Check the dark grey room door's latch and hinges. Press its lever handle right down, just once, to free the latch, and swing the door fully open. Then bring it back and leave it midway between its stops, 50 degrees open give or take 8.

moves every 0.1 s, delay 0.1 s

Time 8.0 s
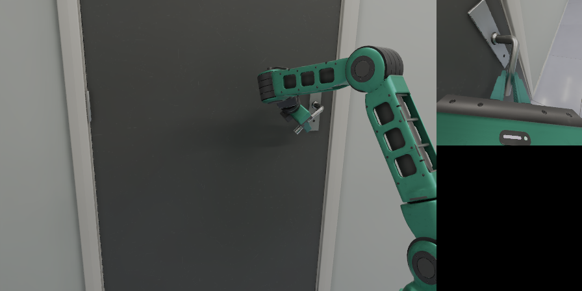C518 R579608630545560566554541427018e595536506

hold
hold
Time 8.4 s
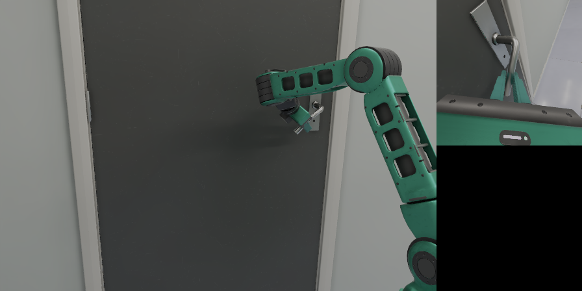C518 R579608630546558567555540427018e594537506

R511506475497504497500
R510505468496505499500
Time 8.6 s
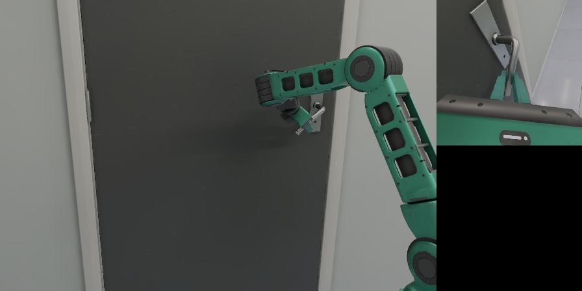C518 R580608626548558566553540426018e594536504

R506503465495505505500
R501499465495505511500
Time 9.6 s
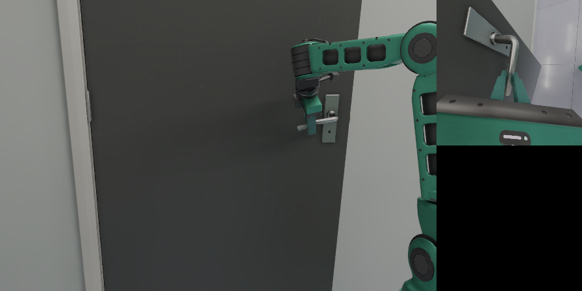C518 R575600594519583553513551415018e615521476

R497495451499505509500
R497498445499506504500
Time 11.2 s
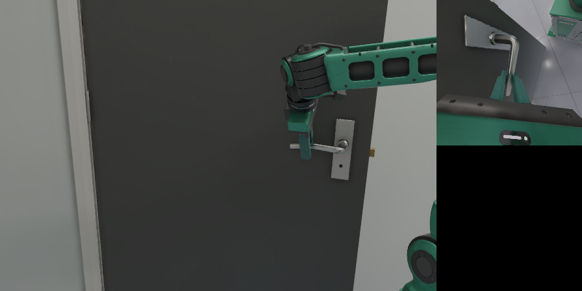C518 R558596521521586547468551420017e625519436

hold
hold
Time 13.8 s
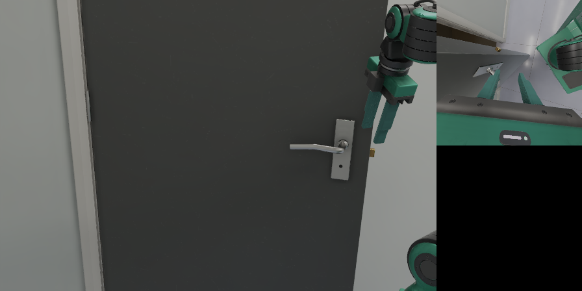C518 R594575499496593536527535410050e659536401

R544492511498469501500
R542493519499468501500
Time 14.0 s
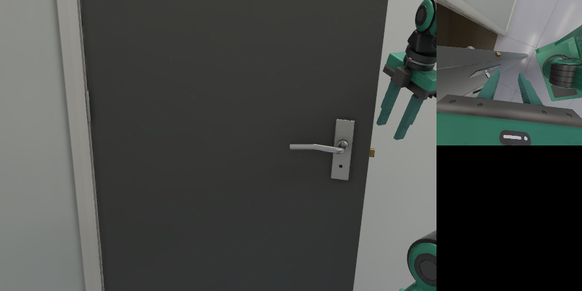C518 R604573500487594532547534419050e664540397

R535495524501468501500
R529496531502469502500
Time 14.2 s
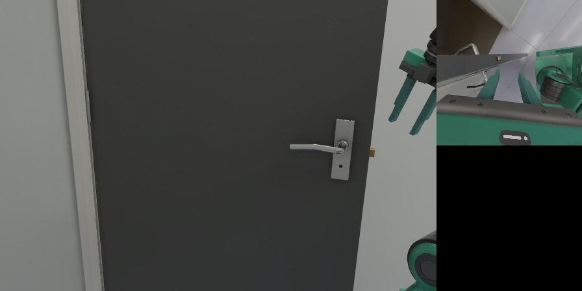C518 R613572505479594528565535432050e668542397

R524497536503469502500
R516498542503468502500
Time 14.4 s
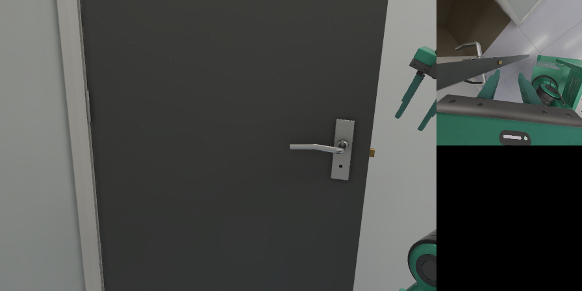C518 R618571512471593523578537450050e671541401

R509499545504468503500
R500501549505469503500
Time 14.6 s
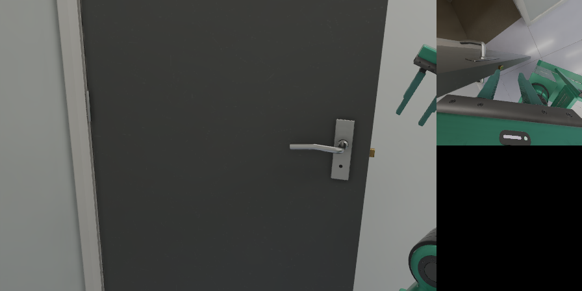C518 R621571521464592517588539472050e674538410

R493502547506471503500
R486503542506475503500
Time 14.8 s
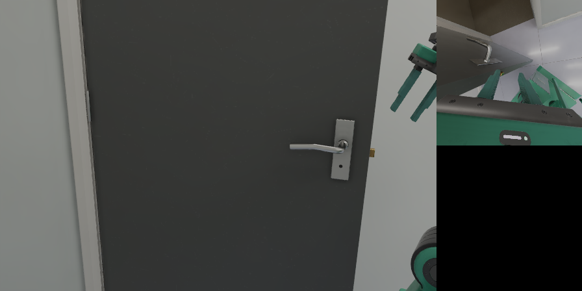C518 R621571532459590511591542495050e678535424

R483502537505478502500
R479503532505479502500
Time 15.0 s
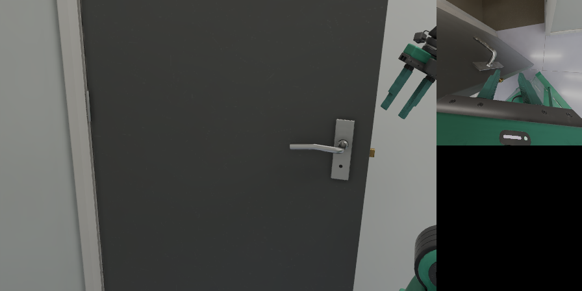C518 R617572541455589506589544513050e680533437

R475504530505479502500
R474504527505480502500
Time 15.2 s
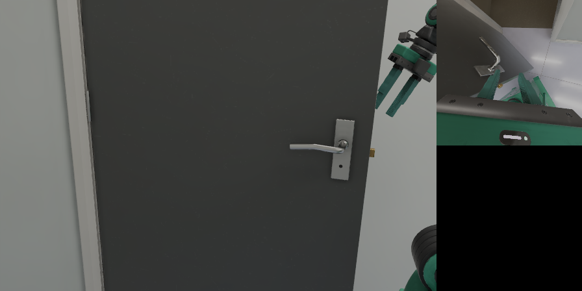C518 R612573548453588501585544529050e680532448

R469505523504480502500
R466505520504480502500
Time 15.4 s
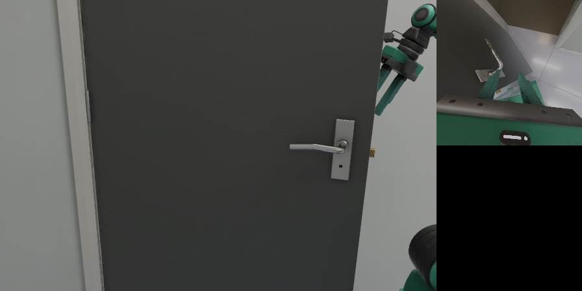C518 R606574555453588497579544544050e679531459

R460507517505478503500
R456508511505476504500
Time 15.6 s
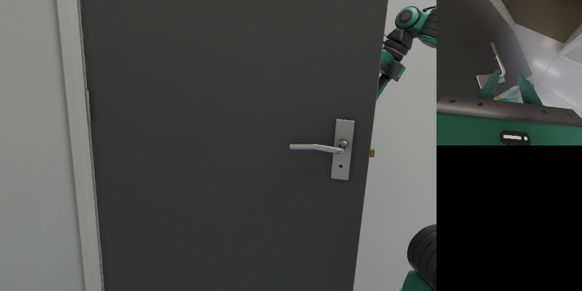C518 R597576559453588491570543557050e677532469

R456509506505476505500
R460509499506478506500
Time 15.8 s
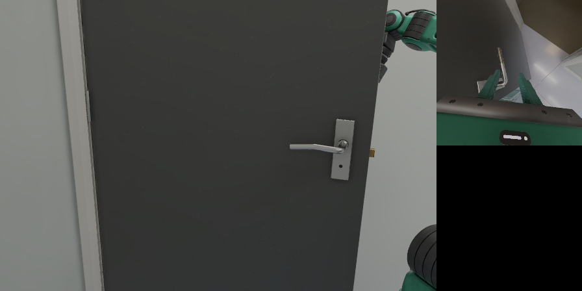C518 R587578562452587485556543571050e674532479

R472507495505483506500
R483506495504488506500
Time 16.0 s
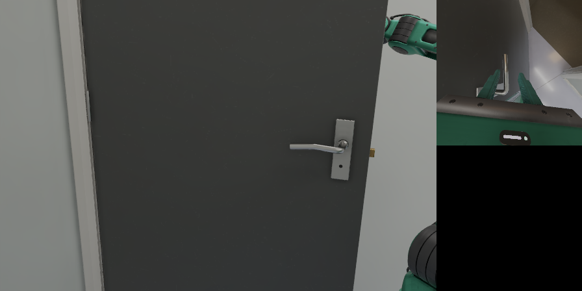C518 R579580561451585481542542580050e672534486

R493503496502493504500
hold
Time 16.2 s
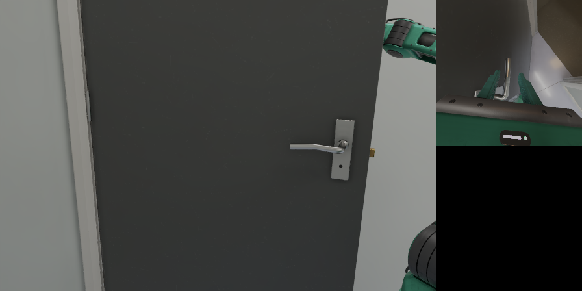C518 R576581560450584479534541584050e672535489

hold
hold
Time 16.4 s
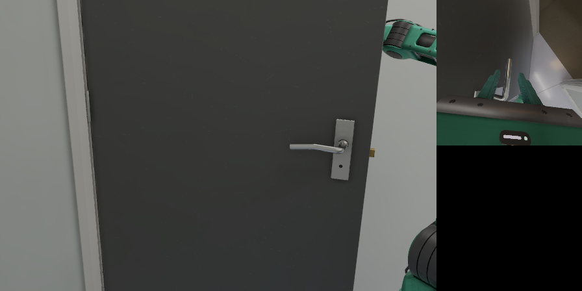C518 R576581560450584479533541585050e672535490

hold
hold
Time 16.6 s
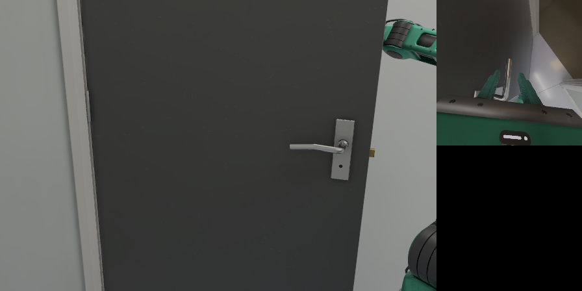C518 R576581560449584479533541585050e672535490

hold
R502499498
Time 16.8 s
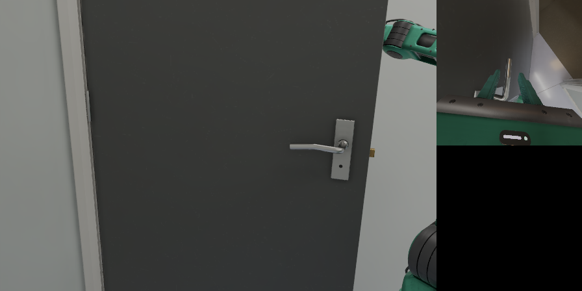C518 R576581560449584479533541585050e672535490

hold
hold
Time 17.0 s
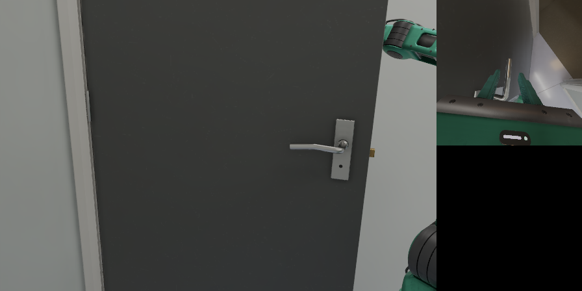C518 R576581560449584479533541585050e672535490

hold
R498504497
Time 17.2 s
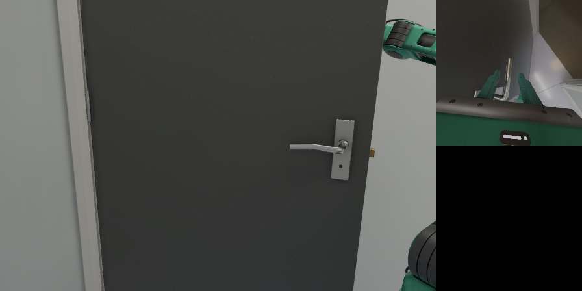C518 R576581560449584479533541585050e672535490

R495509496
R492515494501500501500
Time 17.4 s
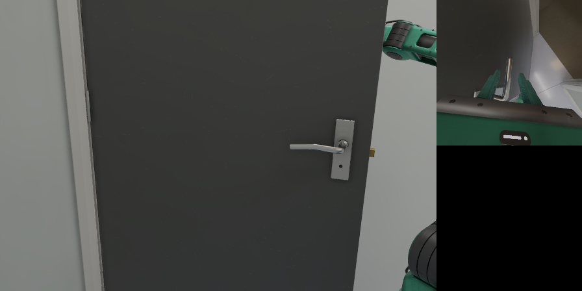C518 R575583560449584479533541585050e672535490

R489520493
R488521493
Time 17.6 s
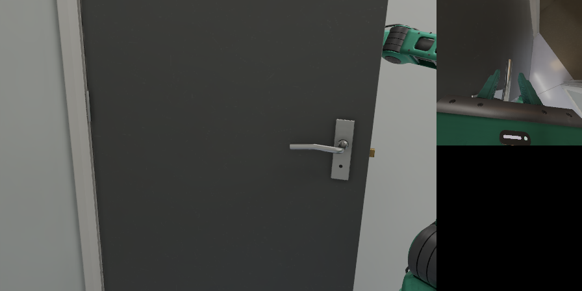C518 R572587559449583479533541585050e672535489

R488520494e481495510
R491516495
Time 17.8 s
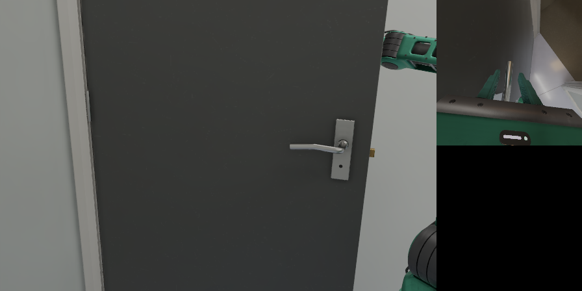C518 R569591557449583479533541585050e671534489

R494510495500500500465
R499505497
